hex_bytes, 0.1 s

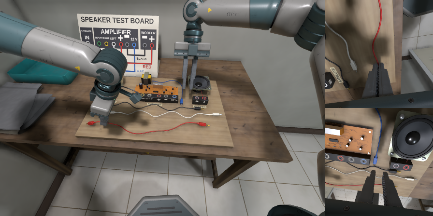R 105 381 444, -3 91 -42, 100 0 -7, 18. L -221 433 299, -36 93 2, -8 -1 -100, 2. Camera 1290, 0 76 65, 100 0 0

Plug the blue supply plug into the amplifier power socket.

800800800800800800DBD8137FF8288067F7808FF6
